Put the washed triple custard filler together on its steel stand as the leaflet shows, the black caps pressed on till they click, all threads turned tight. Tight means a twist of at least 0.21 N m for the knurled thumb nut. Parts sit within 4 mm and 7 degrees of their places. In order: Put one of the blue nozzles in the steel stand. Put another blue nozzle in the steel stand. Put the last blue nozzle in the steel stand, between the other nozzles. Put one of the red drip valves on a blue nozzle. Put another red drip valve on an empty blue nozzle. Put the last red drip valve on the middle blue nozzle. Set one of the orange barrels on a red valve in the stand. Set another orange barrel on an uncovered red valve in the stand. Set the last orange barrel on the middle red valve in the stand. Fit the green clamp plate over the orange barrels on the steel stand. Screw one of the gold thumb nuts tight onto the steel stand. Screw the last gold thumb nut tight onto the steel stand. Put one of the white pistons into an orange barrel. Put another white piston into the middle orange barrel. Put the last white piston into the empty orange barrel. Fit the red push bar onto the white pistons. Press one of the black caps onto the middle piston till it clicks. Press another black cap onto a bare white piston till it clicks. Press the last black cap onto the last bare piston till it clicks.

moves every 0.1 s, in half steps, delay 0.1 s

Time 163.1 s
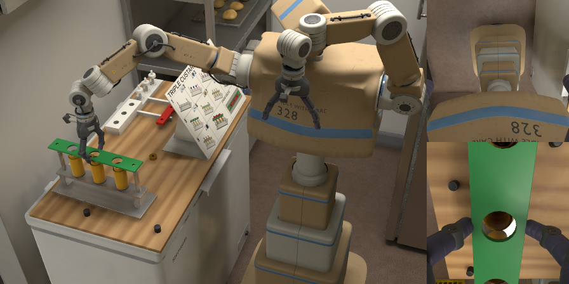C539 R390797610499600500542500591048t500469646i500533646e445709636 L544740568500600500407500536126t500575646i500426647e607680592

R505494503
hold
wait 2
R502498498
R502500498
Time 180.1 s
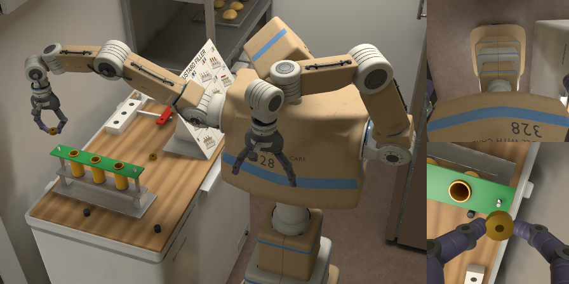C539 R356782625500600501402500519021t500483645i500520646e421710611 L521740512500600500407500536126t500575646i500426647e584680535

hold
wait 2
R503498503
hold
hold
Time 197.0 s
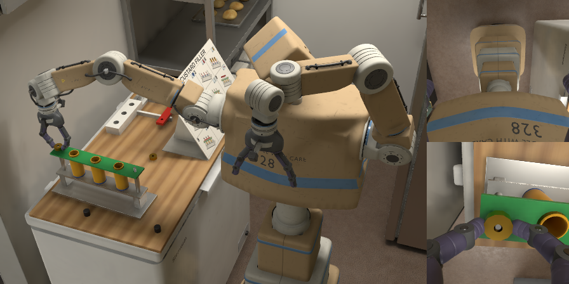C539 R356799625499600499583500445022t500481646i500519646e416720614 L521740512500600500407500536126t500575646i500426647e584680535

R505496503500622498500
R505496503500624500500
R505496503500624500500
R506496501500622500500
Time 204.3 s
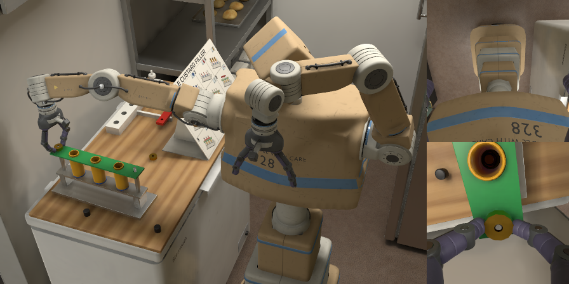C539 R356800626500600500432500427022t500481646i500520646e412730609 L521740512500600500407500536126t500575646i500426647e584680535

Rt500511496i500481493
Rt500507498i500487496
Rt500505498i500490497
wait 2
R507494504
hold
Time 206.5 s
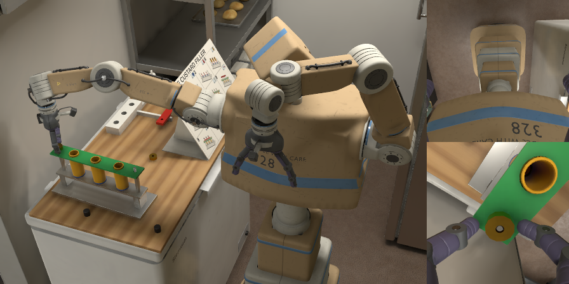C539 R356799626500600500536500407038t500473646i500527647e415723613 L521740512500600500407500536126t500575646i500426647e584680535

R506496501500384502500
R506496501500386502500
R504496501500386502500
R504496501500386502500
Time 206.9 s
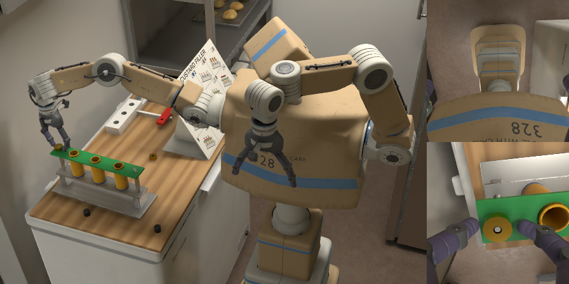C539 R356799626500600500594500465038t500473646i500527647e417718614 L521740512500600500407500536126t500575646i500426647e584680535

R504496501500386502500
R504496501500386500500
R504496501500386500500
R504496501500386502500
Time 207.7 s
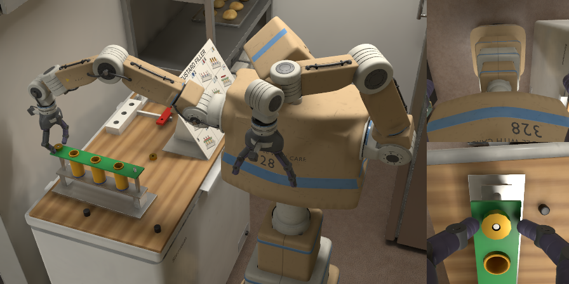C539 R356799626500600500529500596038t500473646i500527647e418714612 L521740512500600500407500536126t500575646i500426647e584680535

hold
R504496501498500502500
hold
hold
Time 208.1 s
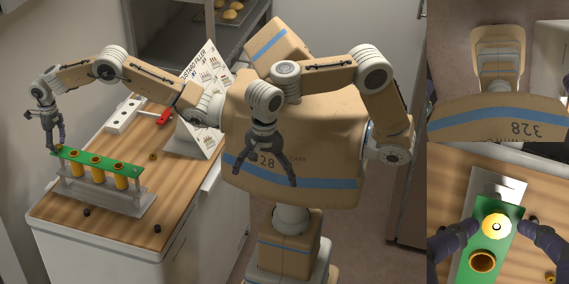C539 R356799626500600500517500599038t500473646i500527647e419714612 L521740511500600500407500536126t500575646i500426647e584680535

hold
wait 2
R502496500
hold
hold
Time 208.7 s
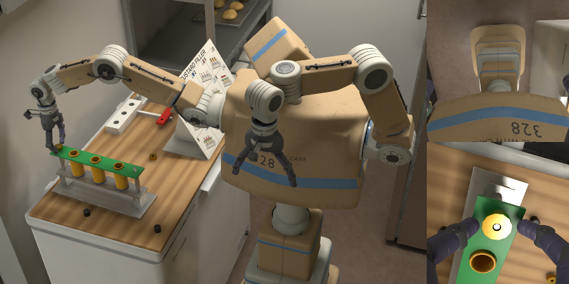C539 R356799626500600500517500598038t500473646i500527647e419714612 L521740512500600500407500536126t500575646i500426647e584680535

hold
Rt500504500i500495500
hold
Rt500504500i500495500
R504496501500508500500t500504500i500495500
R504496501500546500500t500501500i500495500
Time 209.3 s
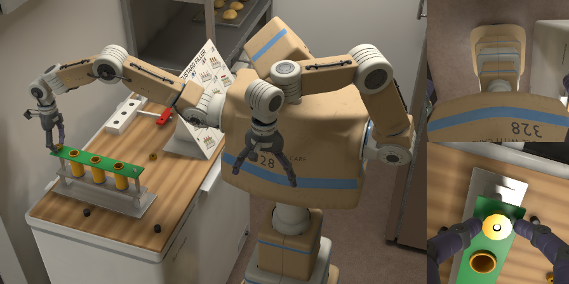C539 R356799626500600500518500598029t500477646i500522647e418714612 L521740511500600500407500536126t500575646i500426647e584680535

R504498501500588500500t500499500i500495500
R504498501500610500500t500504499i500495498
R504496501500614500500t500510497i500487495
R504496501500614500500t500515495i500480491
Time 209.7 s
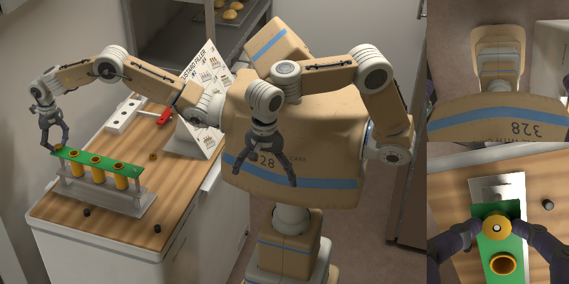C539 R356799626500600500571500570025t500478646i500519647e418715613 L521740512500600500407500536126t500575646i500426647e584680535

R504496501500616500500t500515495i500479491
R504496501500616500500t500515495i500478491
R504496501500616500500e486530497
R504496501500612500500t500514495
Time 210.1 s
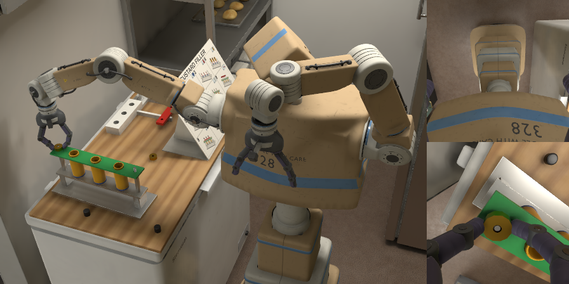C539 R356799626499600499600500494022t500480645i500519646e417718615 L521740511500600500407500536126t500575646i500426647e584680535

R504496501500616500500
R504496501500616498500
R503496503500616498500
R503496503500612500500
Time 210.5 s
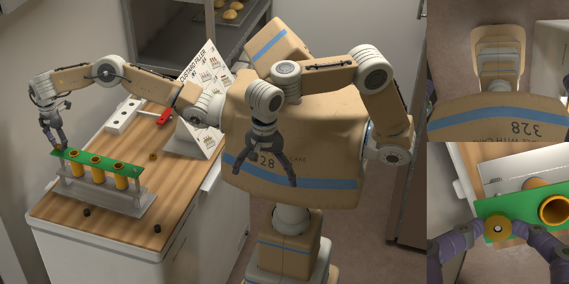C539 R356799625500600500563500422022t500480645i500519646e415723613 L521740512500600500407500536126t500575646i500426647e584681535

R503496503500616500500
R503496503500614500500
R503496503502612500500
R505496503502614500500
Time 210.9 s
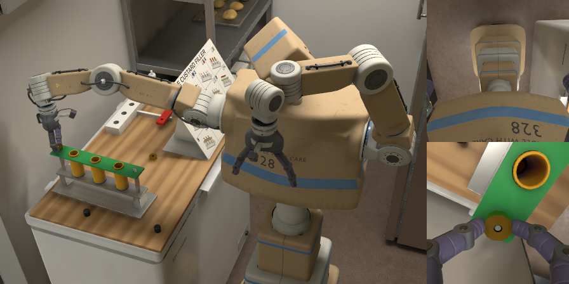C539 R356799625500600500485500401022t500480645i500519646e413728610 L521740511500600500407500536126t500575646i500426647e584681535

R505496503500608500500
R503496503500568500500
R505496503500526500500
hold
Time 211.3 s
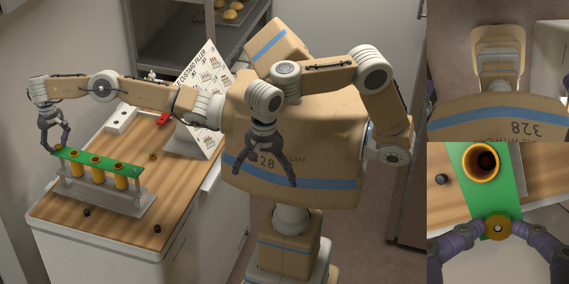C539 R356799625501600500430500428022t500480645i500519646e412731609 L521740511500600500407500536126t500575646i500426647e584681535

hold
Rt500510497i500483494
Rt500503499i500494498
Rt500499500i500501500
R505496503502490502500t500497500i500503500
R503496503502452502500t500495500i500504500
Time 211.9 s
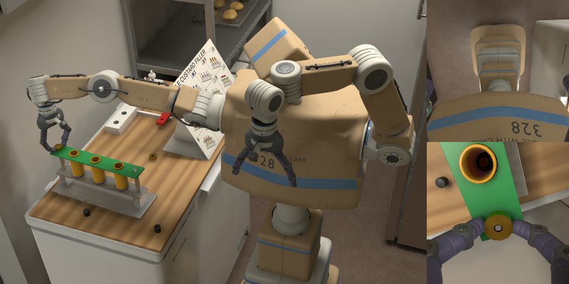C539 R356799626500600500431500427026t500479646i500522647e412730609 L521740511500600500407500536126t500575646i500426647e584681535

R504496501500412500500t500493500i500506500
R506496499500392500500t500496500i500505500
R506496499500388500500t500498500i500503500
R506498501500386500500
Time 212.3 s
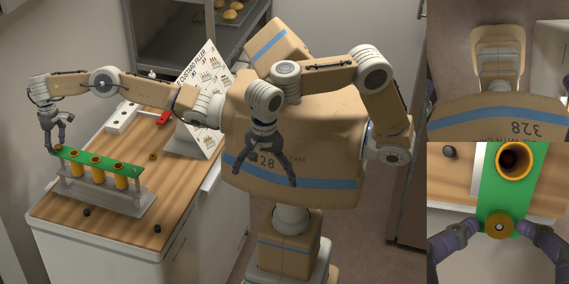C539 R356799626500600500495500400037t500473646i500527647e414727611 L521740512500600500407500536126t500575646i500426647e584681535

R506496501500388500500
R506496501500388502500
R506496501500386502500
R504496501500386500500
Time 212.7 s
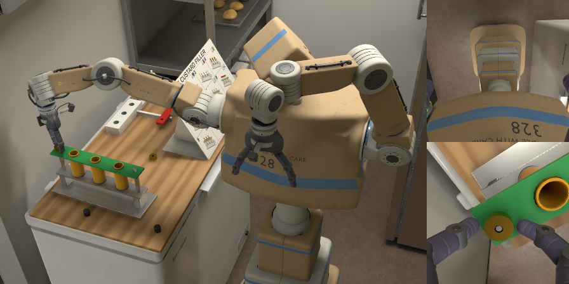C539 R356799626500600500570500429037t500473646i500527647e416721614 L521740512500600500407500536126t500575646i500426647e584681535

R504496501500388500500
R504496501500388502500
R506496501500388502500
R506496501500388500500
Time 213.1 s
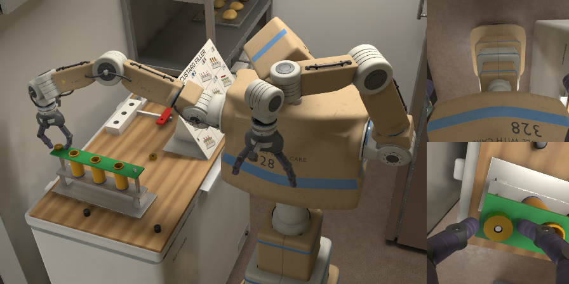C539 R356799626500600500600500502037t500473646i500527647e418717614 L521740511500600500407500536126t500575646i500426647e584681535

R504496501500386500500
R504498501500386502500
R504496501500388502500
R504496501500388502500
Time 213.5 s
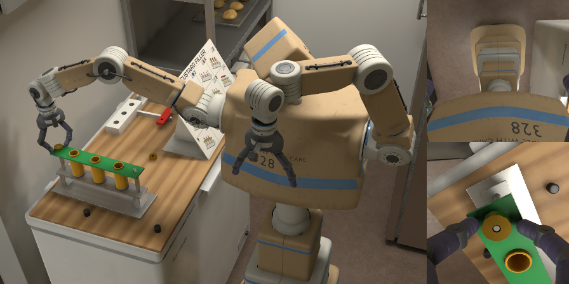C539 R356799626500600500566500575037t500473646i500527647e419715613 L521740512500600500407500536126t500575646i500426647e584681535

R504496501500394500500
R504496501498432500500
hold
hold
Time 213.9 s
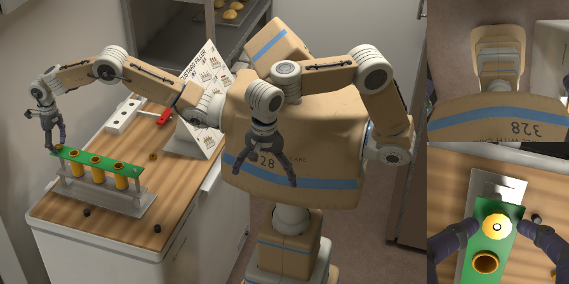C539 R356799626500600500521500598037t500473646i500527647e418714612 L521740511500600500407500536126t500575646i500426647e584681535

hold
R502498500t500504500i500495500
hold
Rt500504500i500495500
Rt500504500i500495500
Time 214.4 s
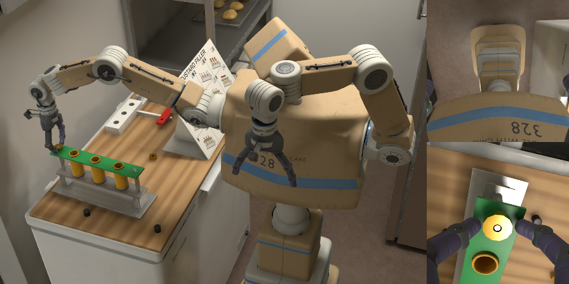C539 R356800625500600500522500598030t500476646i500523647e418715612 L521740511500600500407500536126t500575646i500426647e584681535

Rt500504500i500495500
R504496501500508500500t500499500i500499500
R504496501500542500500t500512496i500481493
R504496501500578500500t500525489i500464481
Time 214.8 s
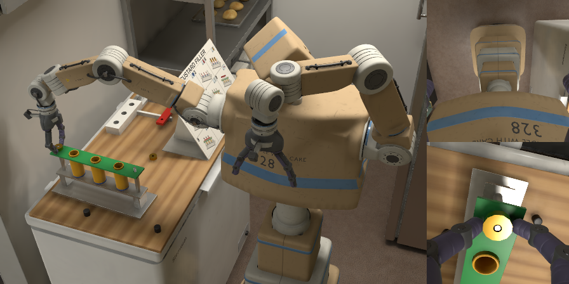C539 R356799626500600500527500596028t500477646i500521647e418715612 L521740512500600500407500536126t500575646i500426647e584681535

R504496501500598500500t500534481i500454469
R504496501500602500500t500532482i500456470
R504494501502602500500t500533482i500455470
R504494501502606500500t500532483i500455471
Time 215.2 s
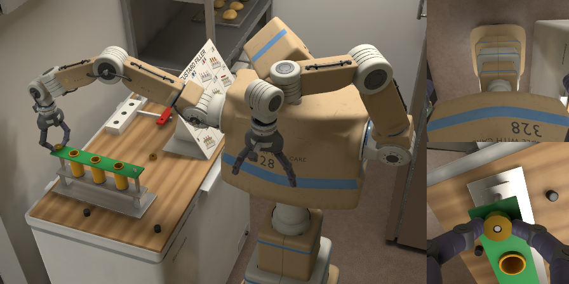C539 R356800626500600499582500557021t500481645i500518646e418716613 L521740511500600500407500536126t500575646i500426647e584681535

R504494501500604500500
R504494501500596502500e489526504
R504494501500562500500
R504494501500524500500
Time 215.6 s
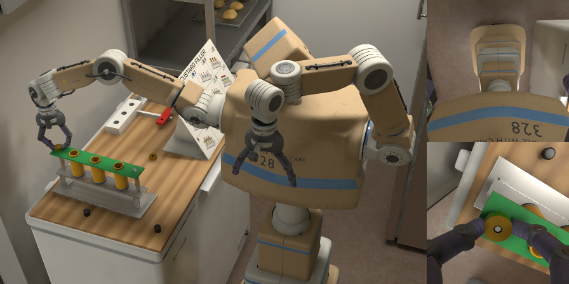C539 R356800626500600500599500490021t500481645i500519646e417719614 L521740512500600500407500536126t500575646i500426647e584680535

hold
hold
R504494501500530500500
R504494501500564500500
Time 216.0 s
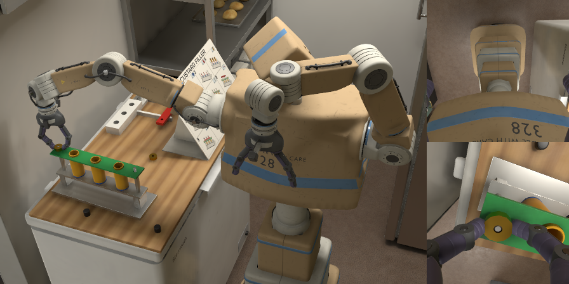C539 R356800626500600500599500484021t500481645i500519646e417720614 L521740512500600500407500536126t500575646i500426647e584680535

R504494501500580502500
R504494501500574502500
R504494501500548500500
hold
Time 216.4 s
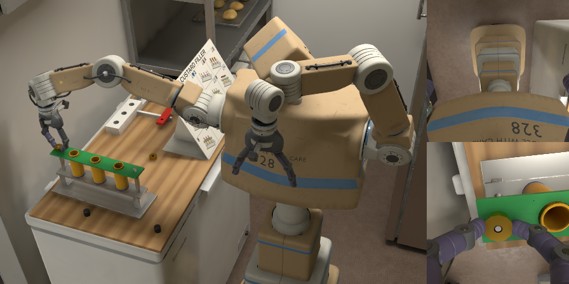C539 R356800626500600500577500437021t500481645i500519646e415722614 L521740512500600500407500536126t500575646i500426647e584680535

hold
hold
R504494501500530502500
R504494501500558502500
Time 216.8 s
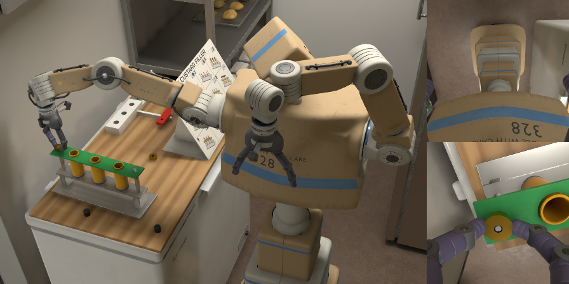C539 R356800626500600500574500433021t500481645i500519646e415723613 L521740512500600500407500536126t500575646i500426647e584680535

R504494501500572500500
R504494501500568500500
R504494501500544500500
hold
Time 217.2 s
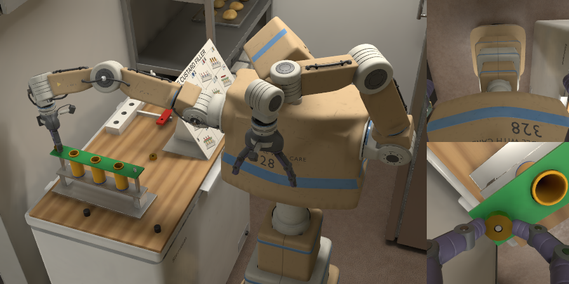C539 R356800625500600500535500406021t500481645i500519646e414725612 L521740511500600500407500536126t500575646i500426647e584680535

hold
hold
R504494501500528502500
R504494501500558502500
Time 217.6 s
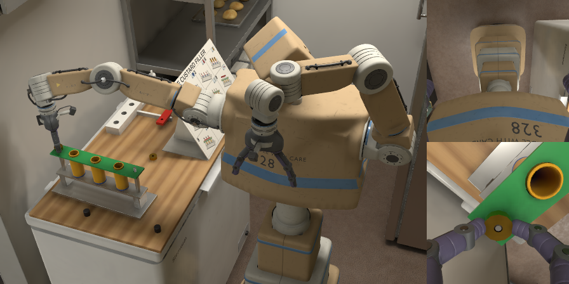C539 R356800625500600500530500405021t500481645i500519646e414726612 L521740512500600500407500536126t500575646i500426647e584680535

R504494501500572500500
R504494501500570500500
R506494501502544500500
hold
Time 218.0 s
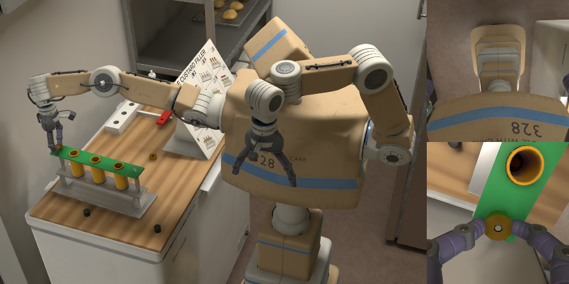C539 R356800625500600500483500402021t500481645i500519646e413728611 L521740511500600500407500536126t500575646i500426647e584680535

hold
R506494501500532500500
R506494501500564500500
R504494501500578502500
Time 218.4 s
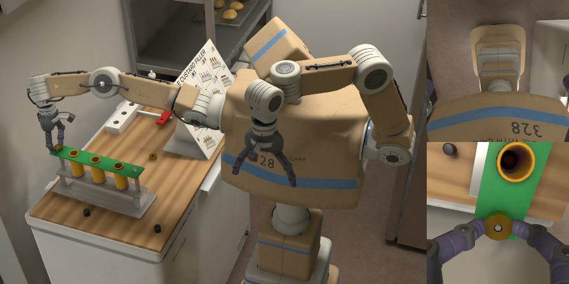C539 R356800626500600500466500406021t500481645i500519646e412729610 L521740512500600500407500536126t500575646i500426647e584680535

R504494501500574502500
R506494501500548500500
hold
hold
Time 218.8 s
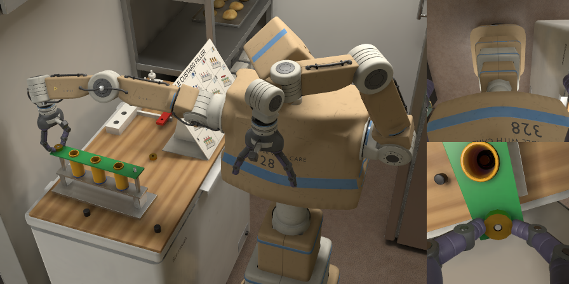C539 R356800626500600500430500428021t500481645i500518646e412731609 L521740512500600500407500536126t500575646i500426647e584680535

hold
Rt500517493i500474488
Rt500499500i500499500
Rt500498500i500502500
R506496501500490500500t500497500i500504500
R506496501500452500500t500495500i500506500
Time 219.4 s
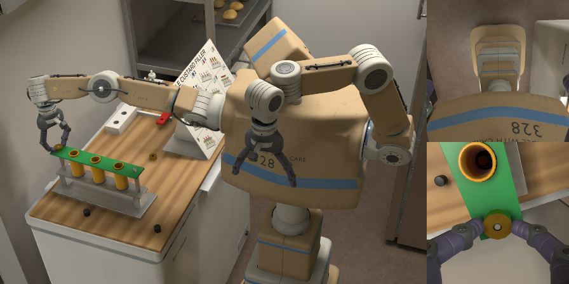C539 R356799626500600500431500428026t500478645i500521646e412731609 L521740511500600500407500536126t500575646i500426647e584680535

R508496502500410500500t500494500i500507500
R506496501500386500500t500496500i500505500
R506498501500382500500i500502500
R506498499500378500500
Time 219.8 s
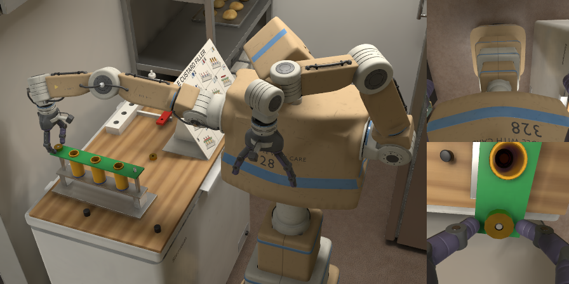C539 R356799626500600500489500401038t500473645i500527646e413727611 L521740512500600500407500536126t500575646i500426647e584680535

R506496499500388502500t500500501
R506496501500430502500
R506496501500472500500
hold
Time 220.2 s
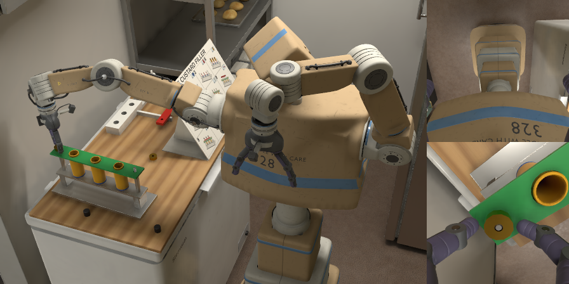C539 R356800626500600500550500413038t500473646i500527646e415724613 L521740512500600500407500536126t500575646i500426647e584680535

hold
Rt500505500i500496501
R504498499
Rt500506500i500495500
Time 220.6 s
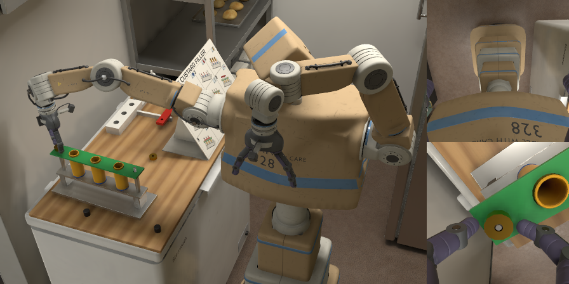C539 R356799626500600500550500413034t500475646i500525647e415724613 L521740511500600500407500536126t500575646i500426647e584680535

Rt500506500i500494500
Rt500505500i500494500
R506496501500506502500t500501500i500499500
R506496501500526502500t500513494i500481492
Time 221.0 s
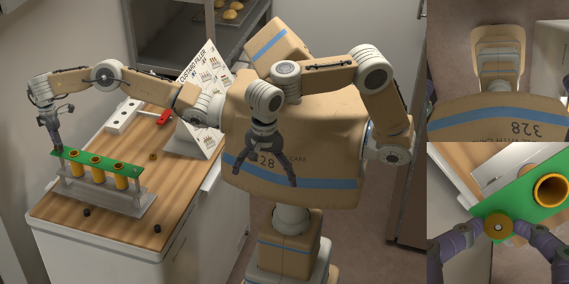C539 R356800625500600500550500413026t500479647i500522648e415724613 L521740512500600500407500536126t500575646i500426647e584680535

R506496501500546500500t500526487i500463480
R506496501500558500500t500535480i500453469
R506496501500558500500
R510496502500538500500i500455471
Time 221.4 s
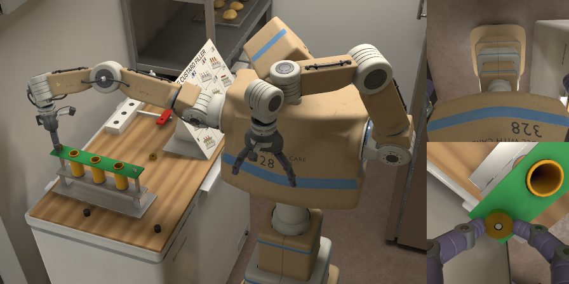C539 R355800625499600500519500402020t500481645i500518645e414726612 L521740511500600500407500536126t500575646i500426647e584680535

R514494501500516500500
hold
hold
Rt500526487i500465481
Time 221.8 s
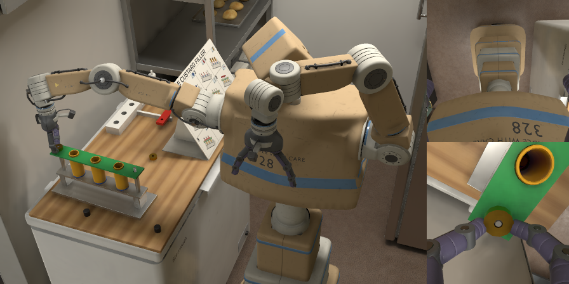C539 R355800625499600500508500400020t500482645i500518645e414726612 L521740512500600500407500536126t500575646i500426647e585680535

Rt500509497i500487496
Rt500499500i500501500
R512494501500490500500t500497500i500503500
R512496501500452500500t500496500i500504500e498504498
R508498502500408500500t500495500i500506500e502496500
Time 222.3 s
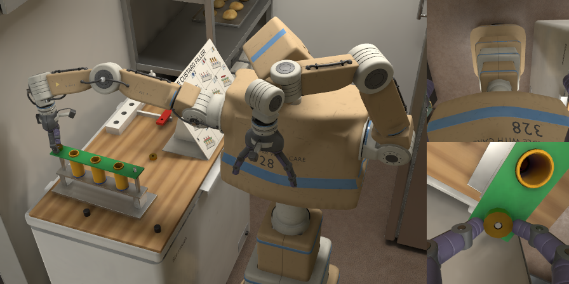C539 R356799625499600500521500402028t500477646i500522646e414725612 L522740511500600500407500536126t500575646i500426647e585680535

R505500503500384500500t500494500i500506500
R505498503500380500500t500496500i500504500
R506496501500382500500t500499500
R506496501500390500500
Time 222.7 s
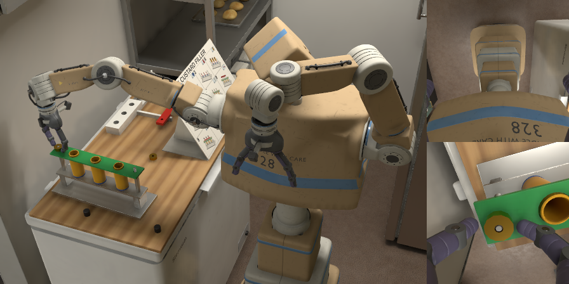C539 R356800626500600500587500451038t500472646i500527646e416721614 L521740512500600500407500536126t500575646i500426647e584681535

R504496501500430502500
R504496501500472502500
hold
hold
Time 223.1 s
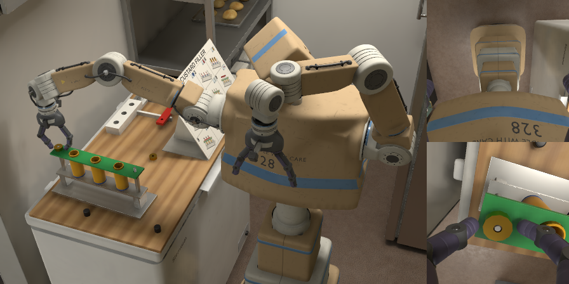C539 R356800626500600500598500481038t500473646i500527646e417719614 L521740512500600500407500536126t500575646i500426647e584681535

Rt500505500i500496500
hold
R504496499
Rt500504500i500496500
Rt500504500i500496500
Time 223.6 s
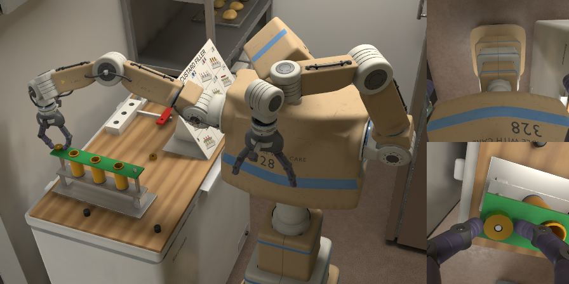C539 R356799625500600500598500480028t500478646i500523646e417719614 L521740512500600500407500536126t500575646i500426647e584681535

R506498501500506500500t500504500i500496500
R506498501500526500500t500499500i500496500
R506496501500546500500t500512495i500483494
R504496501500558500500t500525488i500466483
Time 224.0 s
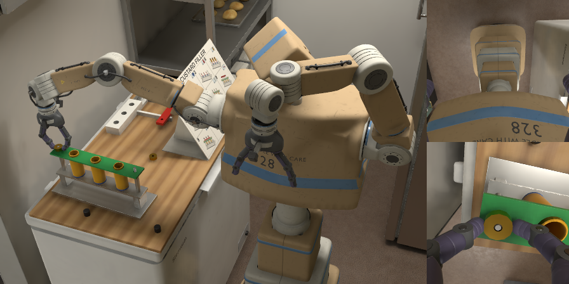C539 R356800625500600500593500464024t500479646i500520646e417720614 L521740512500600500407500536126t500575646i500426647e584681535

R504496501500558500500t500535481i500455471
R506496501500538500500t500533482
R506496501t500533482i500455471
hold
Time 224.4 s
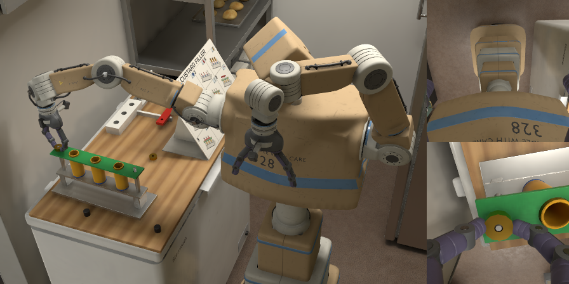C539 R356800625500600500580500440022t500482645i500520646e416722614 L521740512500600500407500536126t500575646i500426647e584681535

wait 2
Rt500525488i500463481
Rt500509497i500486496
Rt500499500i500501500
Rt500497500i500503500
Rt500496500i500505500
Rt500494500i500505500
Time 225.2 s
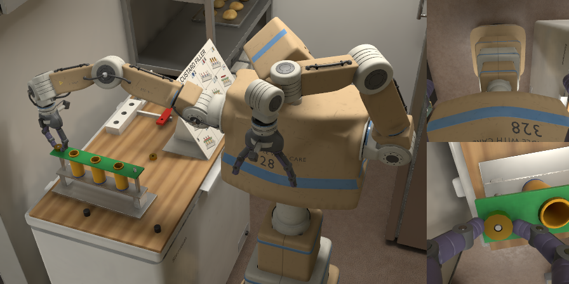C539 R356800625500600500580500440028t500478646i500522646e416722614 L521740511500600500407500536126t500575646i500426647e584681535

Rt500494500
Rt500497500
hold
hold
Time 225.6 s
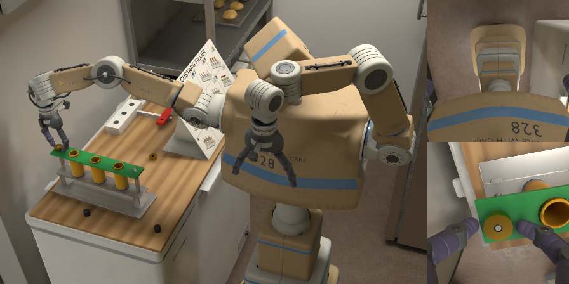C539 R356800625500600500580500440037t500473646i500526647e416722614 L521740512500600500407500536126t500575646i500426647e584681535

R504476501t500498500i500503500
R506458501
R507450508500496502500
R510460519500488500500
